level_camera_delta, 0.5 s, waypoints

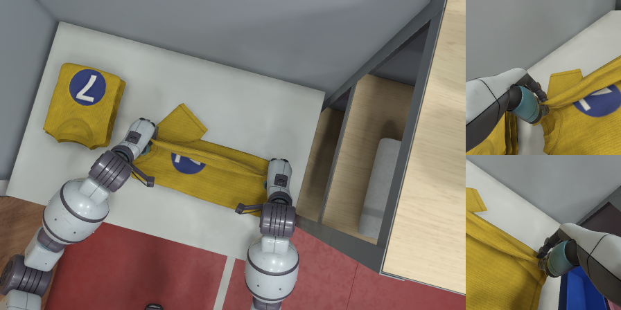R 126 1316 38, 0 100 -1, 27 1 96, 0, tips 24 54 151, 34 70 155, 6 66 152. L -253 1311 148, -1 100 -1, -28 -1 -96, 0, tips 24 -52 151, 31 -72 154, 5 -68 153. Base. Camera 2134, 0 100 8, 100 0 0

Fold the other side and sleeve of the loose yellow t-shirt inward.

R491464468500500500500t502526487i495477490m500494497 L490466468499500500500t501473488i498522491m501507497 B500500500
